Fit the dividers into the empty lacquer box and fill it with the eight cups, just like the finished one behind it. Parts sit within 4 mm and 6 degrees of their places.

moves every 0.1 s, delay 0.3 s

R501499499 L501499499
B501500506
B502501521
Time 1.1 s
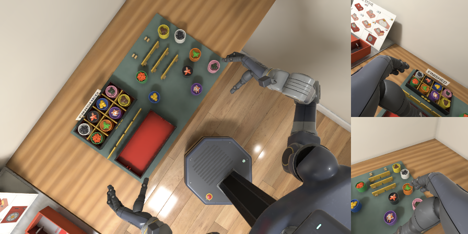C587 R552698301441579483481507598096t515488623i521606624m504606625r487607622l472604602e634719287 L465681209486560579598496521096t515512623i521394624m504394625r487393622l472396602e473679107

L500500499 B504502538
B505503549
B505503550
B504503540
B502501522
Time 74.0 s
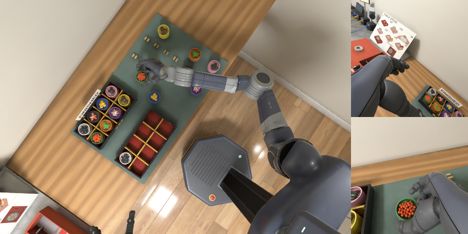C587 R467747313441576473458500591041t514508625i515584626m507544574r490540566l479539560e587719295 L458661188472560575593496538096t515512623i521394624m504394625r487393622l472396602e474675101

R501506500t500504500i500496500
R501512500
R500510500i500495500
R501505500t500504500i500495500
R501501499i500495500
Rt500503500i500495500
Rt501501500i501497500
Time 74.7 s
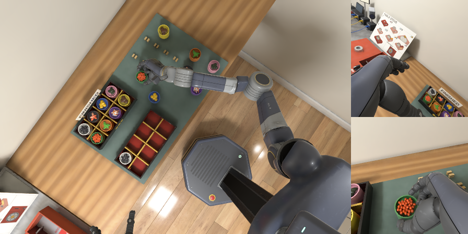C587 R467750313441576473458500591035t515512625i515580626m507544574r490540566l479539560e587721294 L458661188472560575593496538096t515512623i521394624m504394625r487393622l472396602e474675101

R501497499t501506499i501494499m500500499r500500499l500500498
R501488499t501511499i501490498m500500497r500500497l500500497
R501476498t501512499i501489498l501500497e498488506
R501465490500501500500t501513498i501488498m500500497r500500497l501501497e497485507
R501461478500502500500m500500497r500500497e495485506
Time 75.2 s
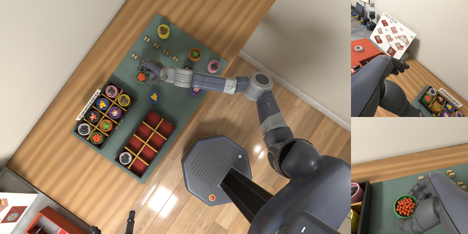C587 R467750313441576473458500591031t515514624i515576625m507544573r490540565l479539559e587721294 L458661188472560575593496538096t515512623i521394624m504394625r487393622l472396602e474675101

R500471463500503500500m500500497l500500498e491493501
R500485452500503500500m500500497r500500497l500500498e488501497
R499494447500503500500e485506494
R499498446500503500500m500500497r500501497l500501498e481507492
R500500446500504500500e478505491
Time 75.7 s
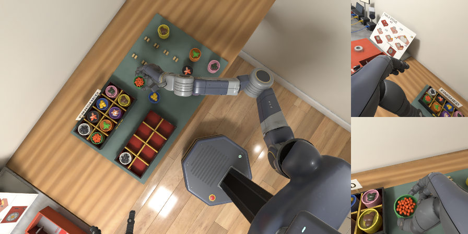C587 R466734301440576475462500592030t515515624i515576625m507544568r490540561l479539555e585715297 L458661188472560575593496538096t515512623i521394624m504394625r487393622l472396602e474675101

R500500446500504500500m500500497r500501498l500501498e474504490
R500499446500503500500e471503487
R500499446499503500500e468502484
R500499446499504500500m500501499r499501499l500501499e466500482
R500500446500504500500e464500478
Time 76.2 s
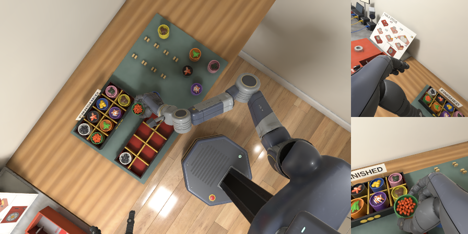C587 R465734272438576479468500595030t515515624i515576625m507544564r490541557l478541552e574718292 L458661188472560575593496538096t515512623i521394624m504394625r487393622l472396602e474675101

R500499446500503500500e463499474
R501499446500503500500t500512499r500502499e463498471
R500499447500504500500e464497467
R500500447500504500500e466497463
R500501448500503500500e470497461
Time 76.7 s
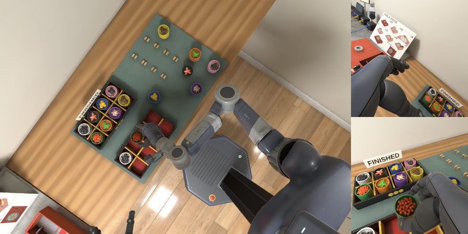C587 R464734243437576483475500597031t515515624i515576625m507545563r490542556l478542551e555719282 L458661188472560575592496538096t515512623i521394624m504394625r487393622l472396602e474675101

R501503452500503500500e475498461
R501507463e483500469
R501510476500501500500
R502506490
R502501498
